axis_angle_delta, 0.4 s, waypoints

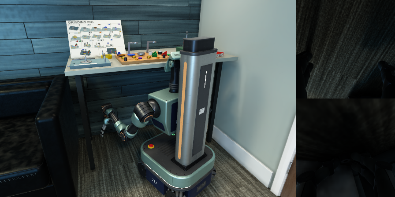R 429 -724 21, 53 -46 -72, 79 58 21, 22, tips 0 -20 146, 12 19 147, -12 19 147. L 562 240 221, 0 0 -100, 0 -100 0, 126, tips 0 75 145, 12 -74 147, -12 -74 147. Base. Camera -726 847 1124, 71 -58 -39, -63 -77 -1

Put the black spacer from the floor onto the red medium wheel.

right position: 0.0 0.0 0.0; gripper: 1.0; thumb: 0.0 0.6 0.0; index: 0.0 -0.6 0.0; middle: 0.0 -0.5 0.0
left position: 0.0 0.0 0.0
base: 0.0 0.0 0.0
